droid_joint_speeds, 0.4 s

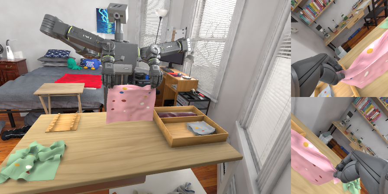R joints 120 33 -114 120 70 -70 92, 492 -68 261, 0 -1 -100, 100 0 0, 0, tips 13 31 104, 18 43 106, 3 44 106, -11 38 102, -23 40 92. L joints 119 49 -113 124 68 -70 81, 493 156 260, 0 -1 -100, -100 0 0, 0, tips 14 -35 103, 19 -47 106, 5 -43 104, -11 -39 102, -23 -40 92. Torso joints 728. Base. Camera 1227 -96 499, -89 27 -37, 25 96 8

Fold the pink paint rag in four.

[0.00, -0.05, 0.01, -0.02, 0.01, -0.02, 0.02, 1.00, 0.000, 0.000, 0.000, 0.000, 0.000, 0.000, 0.000, 0.000, 0.000, 0.000, 0.000, 0.000, 0.000, 0.000, 0.000, 0.00, 0.05, -0.01, 0.01, -0.01, 0.02, -0.03, 1.00, 0.000, 0.000, 0.000, 0.000, 0.000, 0.000, 0.000, 0.000, 0.000, 0.000, 0.000, 0.000, 0.000, 0.000, 0.000, 0.000, 0.000, 0.008, -0.001]
